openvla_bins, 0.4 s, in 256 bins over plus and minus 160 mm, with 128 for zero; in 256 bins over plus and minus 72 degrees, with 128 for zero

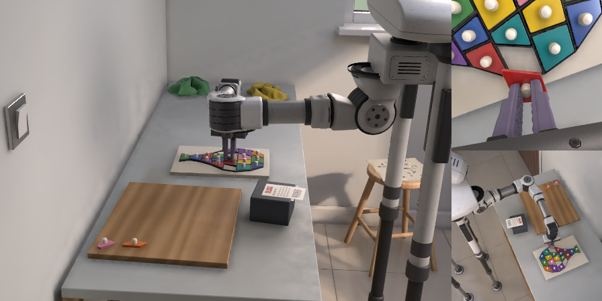R 11 19 2024, -1 93 37, 97 10 -21, 11. Base. Camera 851, 2 -92 -38

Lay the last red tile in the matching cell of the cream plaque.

130 127 143 128 123 126 14 128 128 128
